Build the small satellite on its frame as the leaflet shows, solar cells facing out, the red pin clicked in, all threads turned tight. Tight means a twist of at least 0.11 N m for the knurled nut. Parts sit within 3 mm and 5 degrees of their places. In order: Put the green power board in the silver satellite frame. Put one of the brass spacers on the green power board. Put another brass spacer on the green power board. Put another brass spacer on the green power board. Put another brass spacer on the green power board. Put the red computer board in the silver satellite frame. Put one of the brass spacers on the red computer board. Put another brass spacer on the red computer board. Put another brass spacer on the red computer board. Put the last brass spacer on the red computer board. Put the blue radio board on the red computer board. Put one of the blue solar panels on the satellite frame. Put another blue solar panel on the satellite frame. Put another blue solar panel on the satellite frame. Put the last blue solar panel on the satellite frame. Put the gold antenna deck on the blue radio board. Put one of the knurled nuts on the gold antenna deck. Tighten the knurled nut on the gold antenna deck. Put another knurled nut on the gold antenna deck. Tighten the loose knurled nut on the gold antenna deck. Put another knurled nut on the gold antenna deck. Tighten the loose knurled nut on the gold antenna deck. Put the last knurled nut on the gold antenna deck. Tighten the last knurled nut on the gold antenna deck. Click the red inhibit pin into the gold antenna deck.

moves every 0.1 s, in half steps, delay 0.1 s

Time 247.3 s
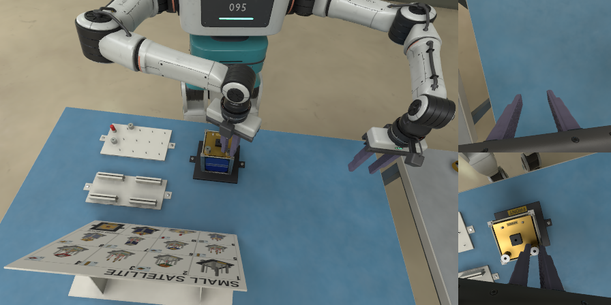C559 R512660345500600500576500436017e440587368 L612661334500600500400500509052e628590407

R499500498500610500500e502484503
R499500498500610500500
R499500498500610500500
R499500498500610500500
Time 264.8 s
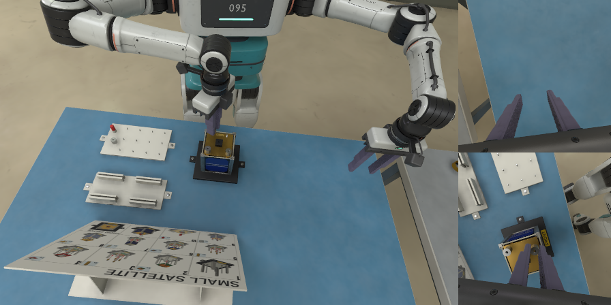C559 R500656362501600500551500586017e425583373 L612661334500600500400500509052e628590407

R500510500
R500510500
R498510501
R500510500
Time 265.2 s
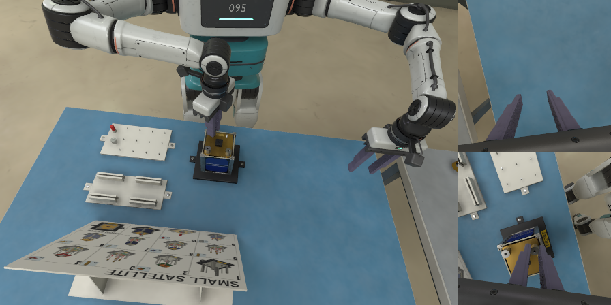C559 R500658362500600500551500586017e425584373 L612661334500600500400500509052e628590407

R500508500
hold
hold
R500502500501544502500
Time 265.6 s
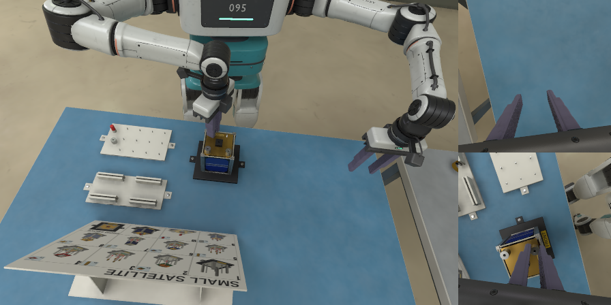C559 R500659362501600500551500586017e425584373 L612661334500600500400500509052e628590407

R500502500501588502500
R500502500500604500500e502484503
R500502500500606500500
R500502500500606500500
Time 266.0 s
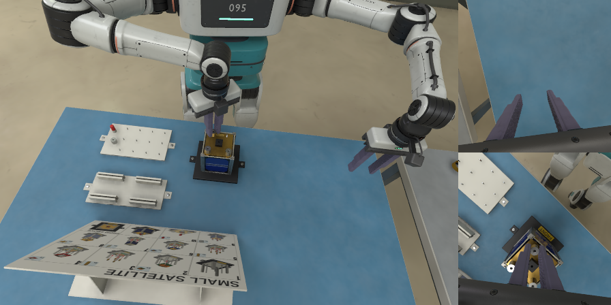C559 R500659362500600500595500531017e426582373 L612661334500600500400500509052e628590407

R500502500500606500500
R500502500500606500500e505482504
R499502498500606500500
R499502498500606500500
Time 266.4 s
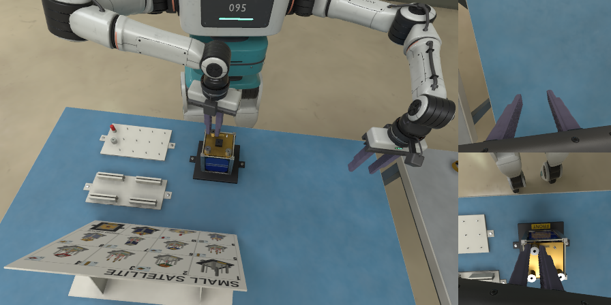C559 R500659362500600500589500454017e426579374 L612661334500600500400500509052e628590407

R499502498500606500500e503482505
R500502500500606500500
R500502500501606502500
R500502500500606500500
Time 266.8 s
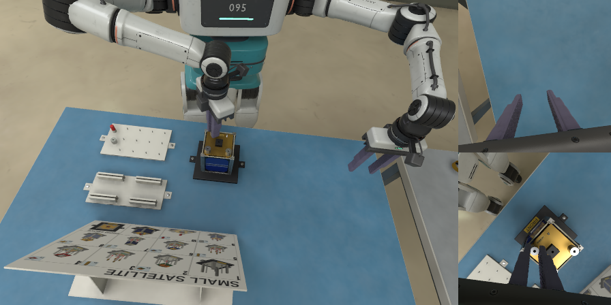C559 R500659362500600500529500404017e428575375 L612661334500600500400500509052e628590407

R500502500500606500500e507478507
R500502500500604500500
R500502500500604500500
R500502500500606500500
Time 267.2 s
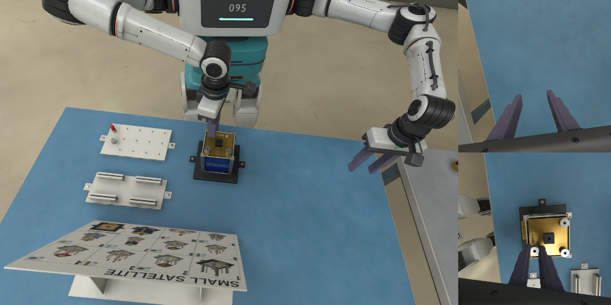C559 R500659362500600500453500412017e429571376 L612661334500600500400500509052e628590407

R500502500500606500500e510476508
R500502500500606500500
R500502500500606500500
R500502500500606500500e514474510
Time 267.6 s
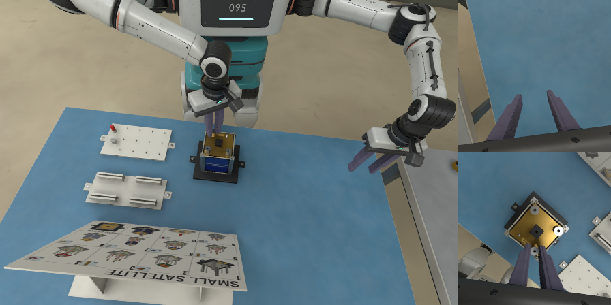C559 R500659362500600500404500472017e431566378 L612661334500600500400500509052e628590407

R500502500500606500500
R500502500500606500500
R500502500500606500500
R500502500500606500500e521470515
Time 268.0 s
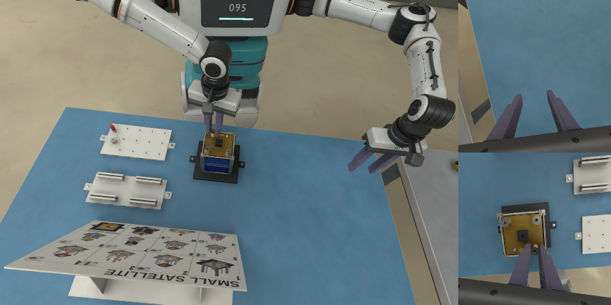C559 R500659362500600500413500550017e434560381 L612661334500600500400500509052e628590407

R500502500500604500500
R500502500500604500500
R500502500500590500510
R500502500500516500506
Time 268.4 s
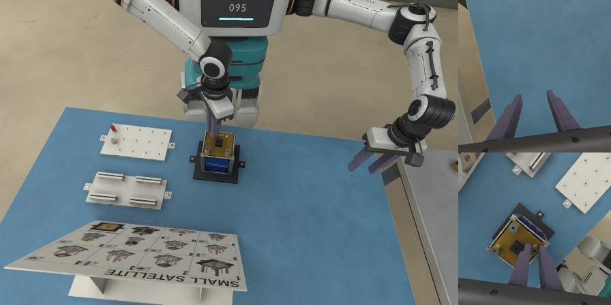C559 R500659362500600500470500595017e438554384 L612661334500600500400500509052e628590407

R500502500500436500500
R500502500500398500500
R500500500500388500500
R500500500500388500500e481528486
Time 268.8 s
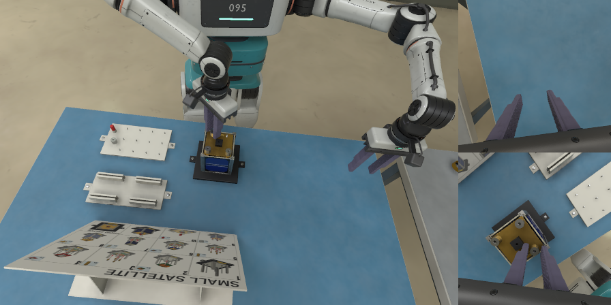C559 R500659362500600500420500560023e434560381 L612661334500600500400500509052e628590407

R500500500500390500500
R500498500500390500500
R500498500500390500500
R499500498500392500500e489522490
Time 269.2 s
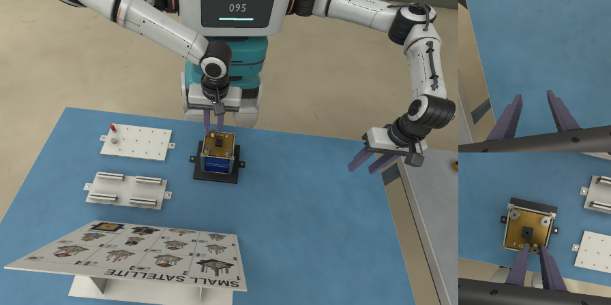C559 R500659362500600500402500482023e431566378 L612661334500600500400500509052e628590407

R500500500500392500500
R502500499500390500500
R500500500500390500500
R500500500500390500500e491520494
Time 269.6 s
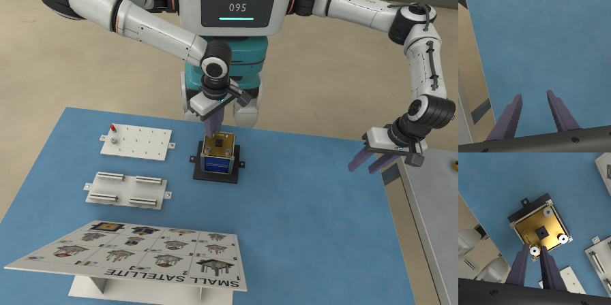C559 R500659362500600500446500416023e429571376 L612661334500600500400500509052e628590407

R500500500500390500500
R500500500500392500500
R500502500502392499500e494518494
R500502500500390500500
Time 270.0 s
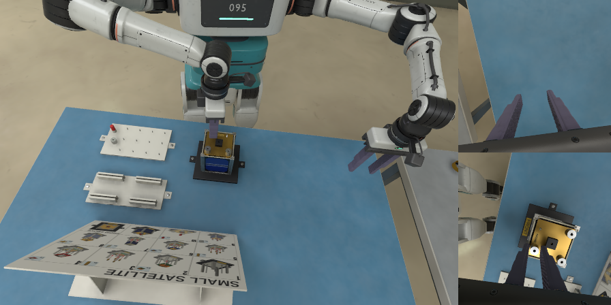C559 R500659362500600500525500403023e427575375 L612661334500600500400500509052e628590407

R500500500500390500500
R500500500500390500500
R500500500500392500500e498514497
R500500500500392500500
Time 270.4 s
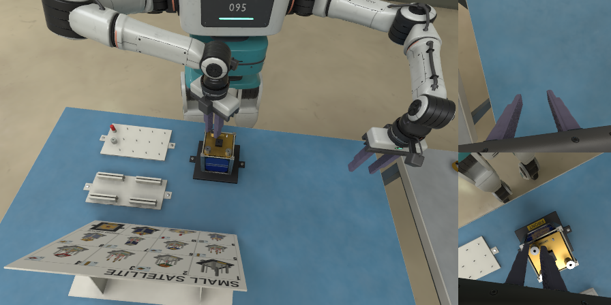C559 R500659362500600500588500452023e426579374 L612661334500600500400500509052e628590407

R500500500500390500500
R500500500500390500500
R500500500500390500500e501510497
R500500500500390500500
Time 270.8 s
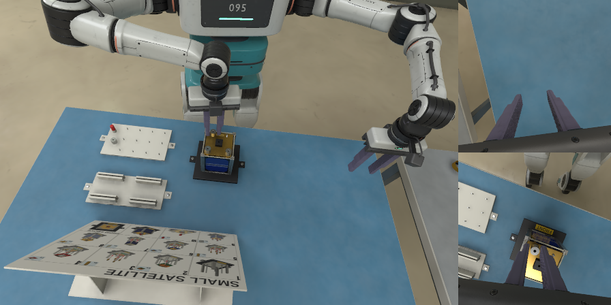C559 R500659362500600500595500532023e426582373 L612661334500600500400500509052e628590407

R500500500500392500500
R500500500500392500500
R500500500500398500500e503506498
R500502500498436501500
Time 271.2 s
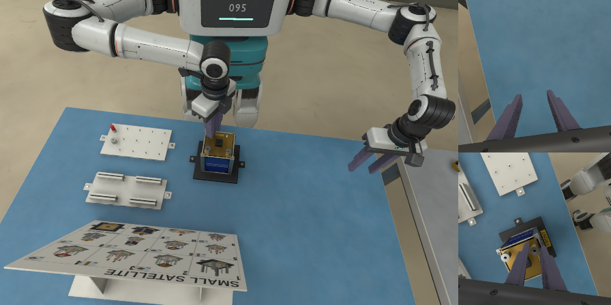C559 R500659362500600501543499590023e425585372 L612661334500600500400500509052e628590407

R500500500498476501500
R500500500500496500500
R500500500500500500477
hold
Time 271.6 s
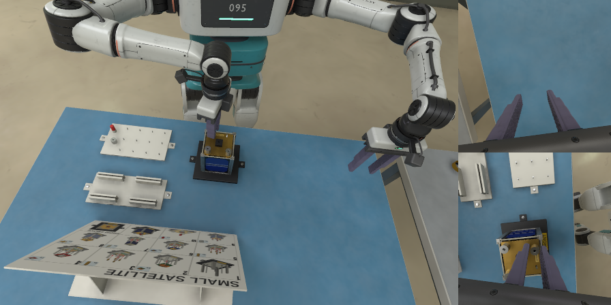C559 R500659362500600500533500594023e426585372 L612661334500600500400500509052e628590407

hold
hold
hold
hold
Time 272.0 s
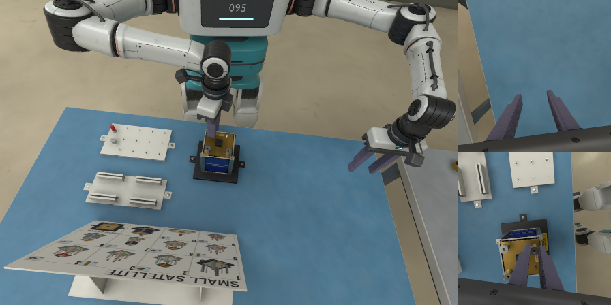C559 R500659362500600500533500594017e426585372 L612661334500600500400500509052e628590407

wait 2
R500500500500546500500
R500500500500592500500
R500500500500608500500
R500500500500610500500e502484503
